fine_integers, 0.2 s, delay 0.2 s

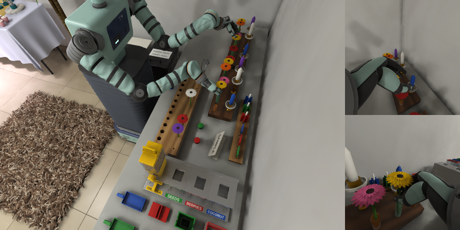R 657 -41 129, 54 37 -76, 64 -76 9, 7, tips 13 27 104, 17 48 105, 4 47 106. L 660 284 259, 71 -6 -70, -7 -100 0, 29, tips 12 -19 105, 18 -60 106, 3 -60 105. Base. Camera 693 -711 898, -25 49 -84, 94 35 -7
65713,-4127,12875,-26182,-10093,-10133,743,1331,2747,10437,1732,4755,10529,373,4746,10573,65996,28407,25876,28630,-1026,12074,2867,1245,-1882,10479,1806,-6023,10556,298,-5994,10503,0,0,0

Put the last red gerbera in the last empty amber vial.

64225,-5057,13642,-26180,-10095,-10140,2952,1281,1769,10437,1732,5994,10531,374,6053,10576,65985,28393,25880,28629,-1029,12080,2872,1255,-1859,10481,1802,-5962,10556,295,-5998,10499,17,22,2
